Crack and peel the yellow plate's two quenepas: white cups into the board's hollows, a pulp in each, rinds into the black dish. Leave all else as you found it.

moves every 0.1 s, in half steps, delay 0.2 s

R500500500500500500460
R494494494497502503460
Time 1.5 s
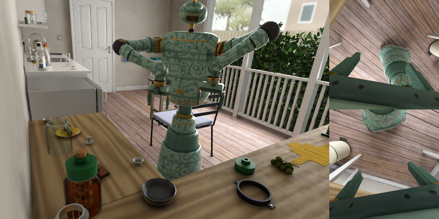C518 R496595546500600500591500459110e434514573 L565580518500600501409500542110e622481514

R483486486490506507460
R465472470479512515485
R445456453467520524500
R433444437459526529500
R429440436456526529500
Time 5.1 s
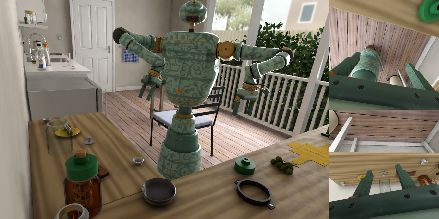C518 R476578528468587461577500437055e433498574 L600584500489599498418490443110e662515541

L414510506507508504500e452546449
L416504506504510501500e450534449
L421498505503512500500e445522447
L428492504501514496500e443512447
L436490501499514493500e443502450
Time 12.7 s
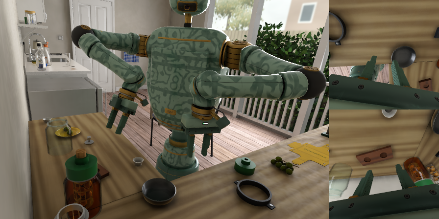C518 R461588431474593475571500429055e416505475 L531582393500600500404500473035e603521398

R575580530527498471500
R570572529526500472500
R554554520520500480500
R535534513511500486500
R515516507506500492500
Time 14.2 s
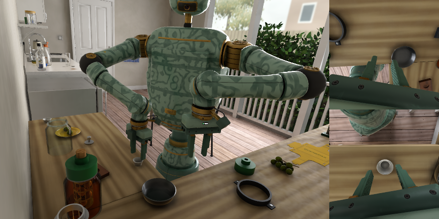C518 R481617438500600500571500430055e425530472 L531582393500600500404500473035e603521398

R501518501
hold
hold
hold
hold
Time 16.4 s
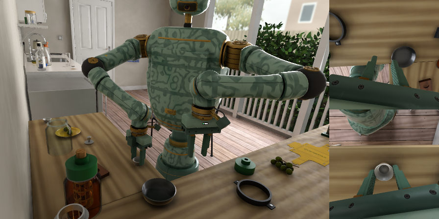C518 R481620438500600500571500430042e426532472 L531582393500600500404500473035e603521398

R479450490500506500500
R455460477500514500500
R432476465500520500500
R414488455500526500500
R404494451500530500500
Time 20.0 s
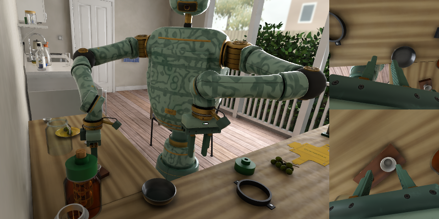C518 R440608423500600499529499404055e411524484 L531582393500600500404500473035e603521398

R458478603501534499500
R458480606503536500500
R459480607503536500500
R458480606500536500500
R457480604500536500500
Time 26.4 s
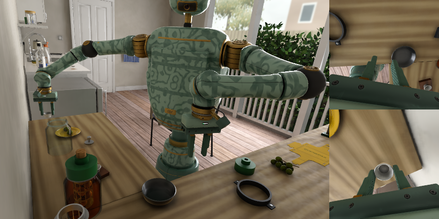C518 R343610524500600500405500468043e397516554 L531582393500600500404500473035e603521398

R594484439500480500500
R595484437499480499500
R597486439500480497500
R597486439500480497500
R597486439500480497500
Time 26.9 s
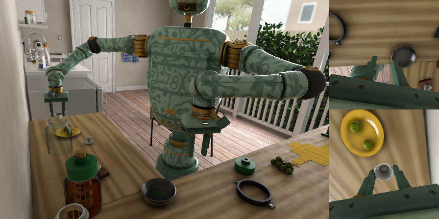C518 R367605508499600500412499453043e400513562 L531582393500600500404500473035e603521398

R597484439499480499500
R594484439499480499500
R595486440500480497500
R594486439501480499500e483504455
R594484439500480500500e482500445
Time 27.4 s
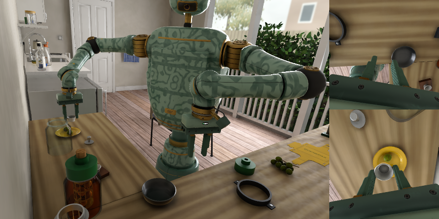C518 R392601492500600500422500437043e398514557 L531582393500600500404500473035e603521398

R591484436500480500500
R586490433500480497500
R577496424500480497500 L500498500
R564504417500480500500
R546514407500480500500
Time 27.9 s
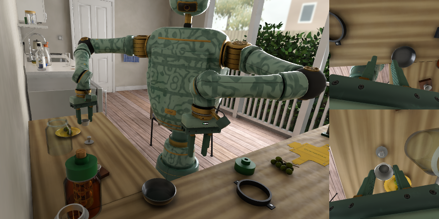C518 R415599475500600500435500424043e394515538 L531582393500600500404500473035e603521398

R528522400499480499500
R515526395499480499500
R510528395499480501500
R505528397499480501500
R505528405497482500500
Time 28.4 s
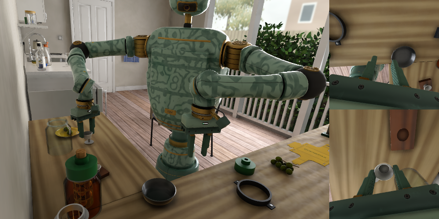C518 R423604449500600501449501414043e397520510 L531582393500600500404500473035e603521398

R502520428497488500500
R500512455499492501500
R499504479
R499502493
hold
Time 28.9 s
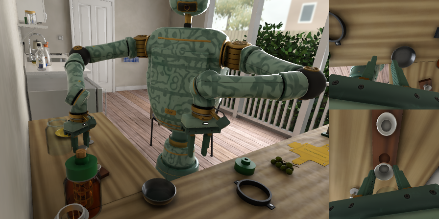C518 R424609432500600501459500409043e404524495 L531582393500600500404500473035e603521398

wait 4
R500500503
hold
hold
hold
R506512497
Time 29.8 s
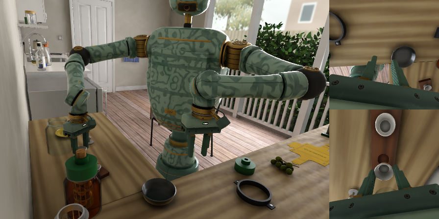C518 R424610432500600500458500409043e403524495 L531582393500600500404500473035e603521398

R511526494
R514536494
R511534494
R506528497
R503520500
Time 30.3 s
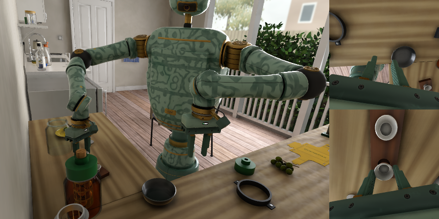C518 R426616431500600500458500409043e406528493 L531582393500600500404500473035e603521398

hold
hold
R500498500
hold
R500500500500500500512
hold
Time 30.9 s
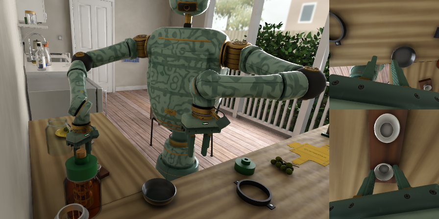C518 R426619431500600500458500409043e407530492 L531582393500600500404500473035e603521398

hold
hold
R500496500
R500488500
R500478503
R500460508
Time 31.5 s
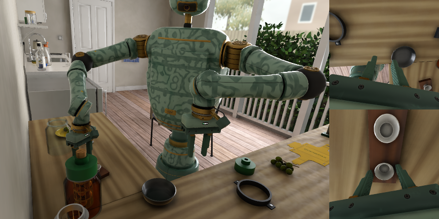C518 R426618431500600500458500409055e407529492 L531582393500600500404500473035e603521398

R498448518500504500500
R495446541499512501500
R494454568499520501500
R492462589497526503500
R489468600497528503500
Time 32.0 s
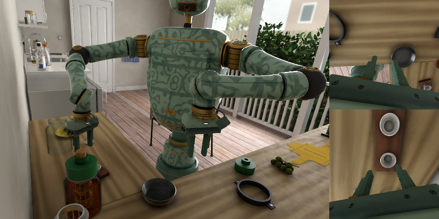C518 R425606439499600499451498413055e400522501 L531582392500600500404500473035e603521398

R486472606497528503500
R482474604497530503500
R471480602497530503500
R458488597497530503500
R443502587497530503500
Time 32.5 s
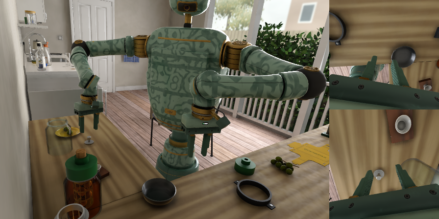C518 R420599465495600496431493428055e394517529 L531582393500600500404500473035e603521398

R430512577497530503500
R419520568494530503500
R413526563494530503500
R412528559494530503500
R410528557494530503500
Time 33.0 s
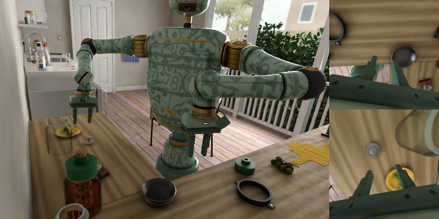C518 R401603485491599493414489450055e397515553 L531582393500600500404500473035e603521398

R413526554494528503500
R420524550494526503500
R440518536497520503500
R462512524499512501500
R483504511499506501500
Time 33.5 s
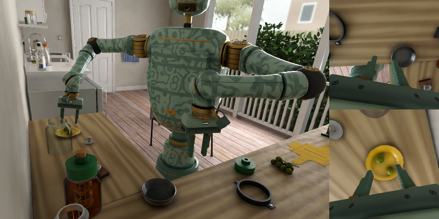C518 R380609498488599491405486472055e400514562 L531582393500600500404500473035e603521398

hold
hold
hold
hold
hold
R501500499
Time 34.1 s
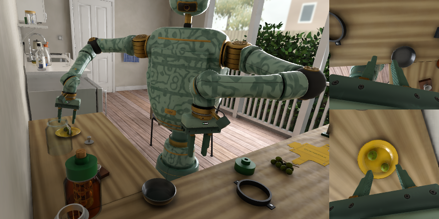C518 R378610499487599491404485475055e400514562 L531582393500600500404500473035e603521398

hold
hold
R500498500
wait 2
R506500497499522493480
R511500494497546483500
R516500490497566475500
R518500490499576473500
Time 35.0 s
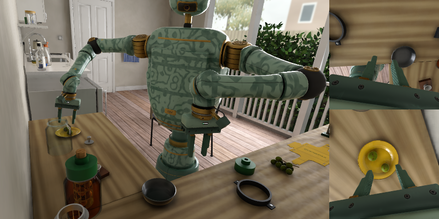C518 R379610499490599491402488485035e400514561 L531582393500600500404500473035e603521398

R521500487503580472500e490500479
R520498489506580472500
R516496487507572476500
R514500492509558480500
R507500496506532489500
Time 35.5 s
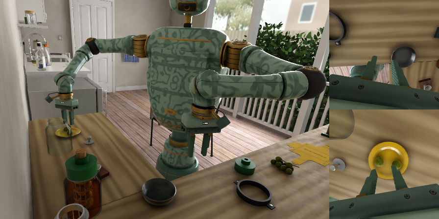C518 R384610496509599493415511551035e398515556 L531582393500600500404500473035e603521398

R503498500
R501498501
R500498500499500501500
R500500500
R500500500500500500500
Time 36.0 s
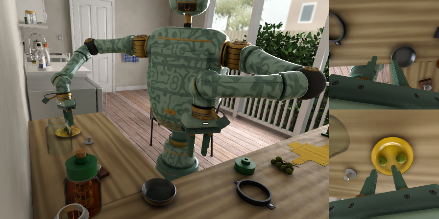C518 R385610495515599494428515567035e398515555 L531582393500600500404500473035e603521398

R501502501500500500497
R503512500
R506524500
R507536499
R510544499500502500500
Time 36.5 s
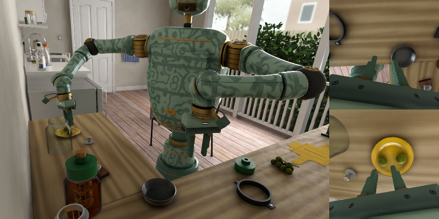C518 R386612495515599494428515568032e397516554 L531582393500600500404500473035e603521398

R510542499
R507532499
R504516499
hold
hold
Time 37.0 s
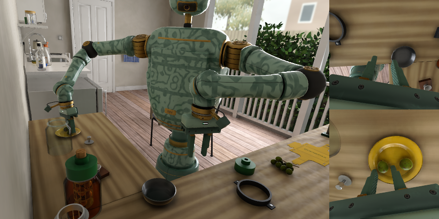C518 R388621494515599494429515568032e396520550 L531582393500600500404500473035e603521398

R500500500500500500497
hold
R500500500500500500497
hold
R501498501500500500497
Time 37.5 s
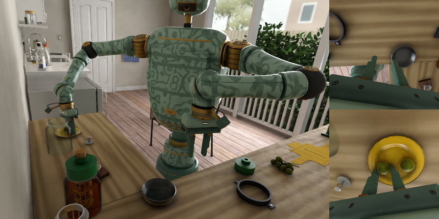C518 R388622494515599494429515568026e396520550 L531582393500600500404500473035e603521398

hold
R500498500500500500497
hold
R500498500
R501490501
R501476501
R506456497499498499500
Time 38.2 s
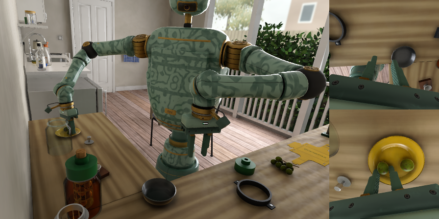C518 R388621494515599494429515568024e396519550 L531582393500600500404500473035e603521398

R514440492496494496500
R536434476490486493500
R557436464482478490500
R575440451475472486500
R587446443470468484500
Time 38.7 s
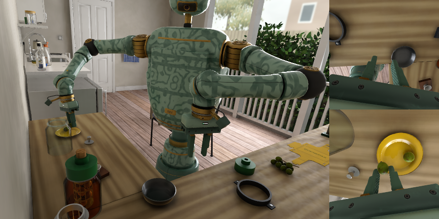C518 R393608491519598490425521562024e398515557 L531582393500600500404500473035e603521398

R593462437468466484500
R597476433466468486500 L499500501500498500500
R600490430465468487500e489506466 L490502507504488501500
R600502430463470488500e488512456 L477506514510474502500
R595510429462470490500e489526449 L457512525518452502500
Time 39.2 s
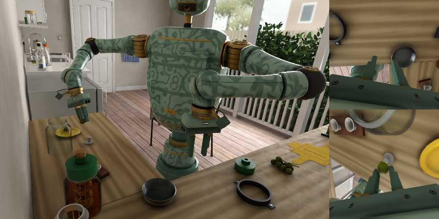C518 R416598475536589472415543530024e397515554 L531582393500600500404500472035e602521398

R597516430462472490500e492538446 L440518536525430500500
R595518429459474493500e495540441 L427522543530418496500
R595516429458474494500e501550441 L425522546531414492500
R595516429456476495500e506558443 L425522546534414489500
R597516430456478495500e515570444 L423522544536414485500
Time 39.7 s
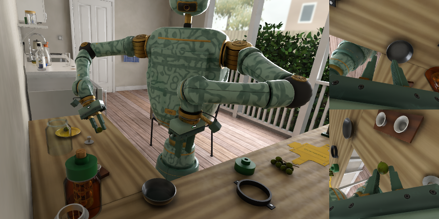C518 R441601457552573456416554490024e395524539 L517586401496598520433512427035e589532397

R595516432455480497500e523578449 L423520544536416479500
R594516430453480498500 L423520544537418475500
R591516433455484500500 L425520546538420471500
R585514439458486500500 L425518546540422466500
R564512454467492501500 L427518543540428464500
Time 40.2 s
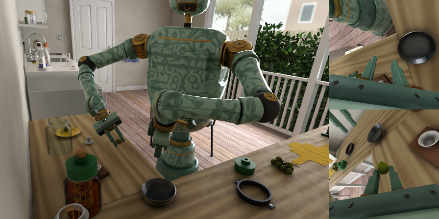C518 R466605439564551443424545454024e402545527 L496592412488589545505546411035e572545401

R541508471479496501500 L432516539537436464500
R520504486489498500500 L449512531527452471500
R507502496 L467508521517468480500
L486504508509484492500
hold
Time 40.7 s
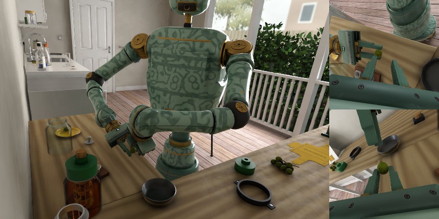C518 R477607430568538437427534441024e411557524 L480596422483576563562558447035e558553408

L500498500
hold
hold
hold
L497506508
L496512518
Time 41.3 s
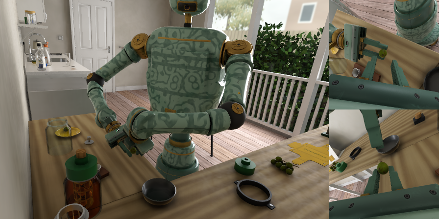C518 R478607430568538437427534441024e411557524 L479596423482574564566558451035e558553409

L494520528499500499500
L493526532
L493526527
L494522520e496518518
L497512511
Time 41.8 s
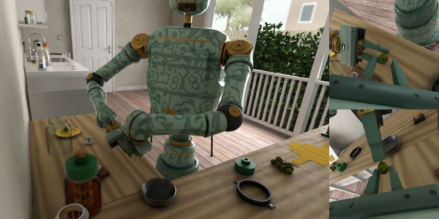C518 R478607430568538437427534441024e411557524 L477602429482575564566557451035e556557412

hold
hold
hold
L501500501500500500497
hold
L501500501500500500497
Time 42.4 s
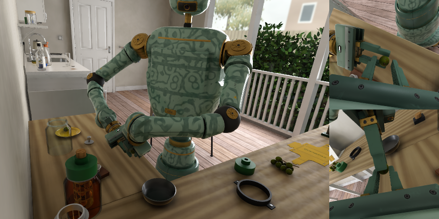C518 R478607430568538437427534441024e411557524 L476603430482575564566557451034e556558413

L500498500
L500498500500500500497
hold
L500500500500500500497
hold
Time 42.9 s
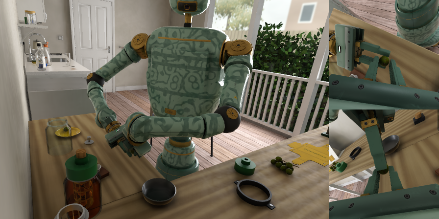C518 R478607430568538437427534441024e411557524 L476603430482575564566557451026e556558413

L500500500500500500497
hold
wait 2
R501498501500500500495
hold
hold
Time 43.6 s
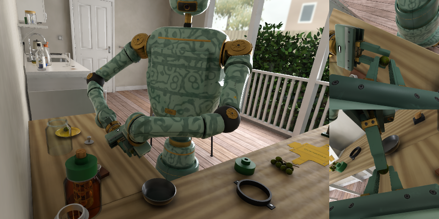C518 R478607430568538437427534441023e411557524 L476603430483575564566557451024e556558413

R501500501500500500504
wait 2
R500498500499500501509 L501498501
hold
R500498500500500500500
hold
R500500500
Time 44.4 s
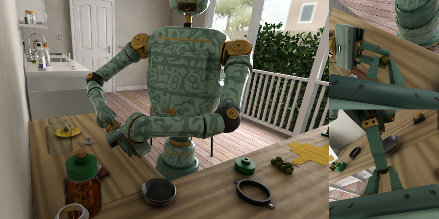C518 R478607430568538437426534441024e411557524 L477603430482575564566557451024e556558413

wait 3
L503492494
L504484487
R500498500500500500509 L504478482
L506474477
L507474479
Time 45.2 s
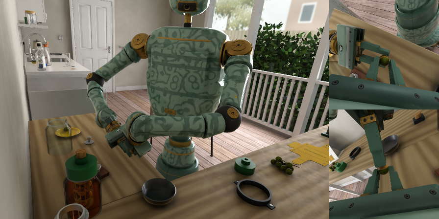C518 R478607430568538437426534441024e411557524 L477601429483575564566557451024e557557412

L504480484
L503488492
hold
hold
hold
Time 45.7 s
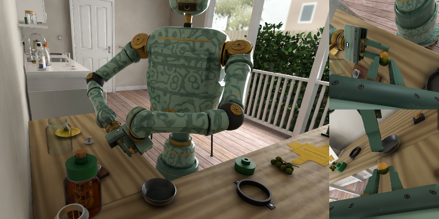C518 R478607430568538437426534441024e411557524 L478596424482575564566557451024e557554410

R487500504500506503508 L507504490496500499500
R470500510499512507500 L517510475490500498500
R442502515498524513500 L533518451483500497500
R421504522500534517500 L547526431477500494500
R402504526500542520500 L559530417473500493500
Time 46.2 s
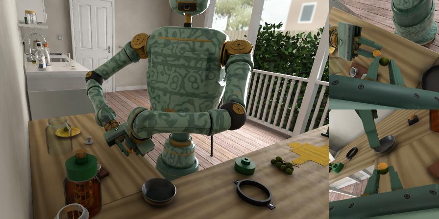C518 R471607432560541431420530448024e407553527 L482599419483579559567553448024e560553408

R391504529501544521500 L562532412472500491500
R388508531503546525500 L560530416472500491500
R389508533504546524500 L553526423473500493500e530490490
R394508531504544524500 L542520442480502494500
R404506527504540521500 L526514463487500496500
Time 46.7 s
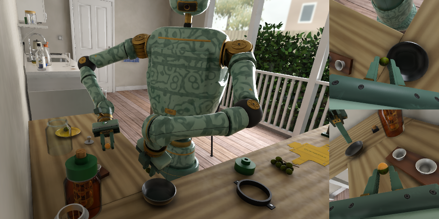C518 R444609439520550416402513484024e398536530 L497607398489592538570534437024e569548403

R428504521504530516500 L513506482493500499500
R455502514503520511500
R479502507
R493500501500504503500
hold
